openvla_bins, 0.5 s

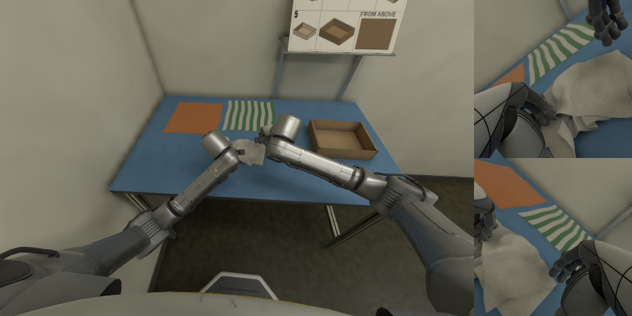R 119 -42 753, 0 63 78, -13 -77 62, 70, tips 12 8 134, 25 94 135, 6 94 135, -11 94 132. L -50 -3 783, 0 62 78, -3 78 -62, 63, tips 12 -11 134, 24 -91 135, 6 -90 135, -12 -91 132. Base. Head 5 50. Camera 1415, 0 -64 -77

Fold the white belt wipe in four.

128 128 128 128 128 128 172 128 128 128 128 128 128 128 128 128 128 128 128 128 125 131 128 128 128 99 129 122 128 128 134 128 128 135 128 128 136 128 128 128 128 128 128
